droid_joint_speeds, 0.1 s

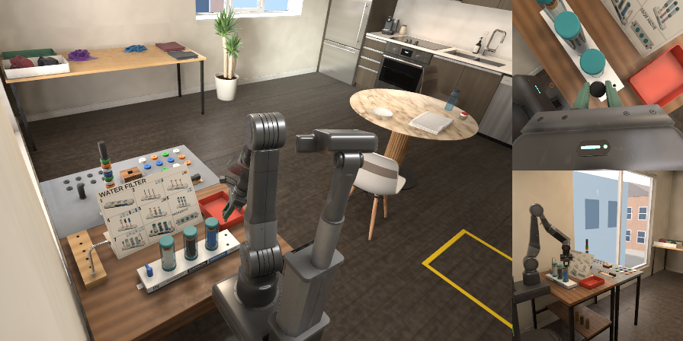R joints 16 17 113 33 50 -101, 374 -47 225, 19 38 -90, 89 -45 -1, 28. Torso joints 479. Base. Camera -510 480 1141, 66 -50 -56, -55 -83 8

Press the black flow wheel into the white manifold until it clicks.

[0.20, 0.81, 0.12, 0.59, -0.66, -1.00, 0.86, 0.000, 0.000, 0.000, 0.00]
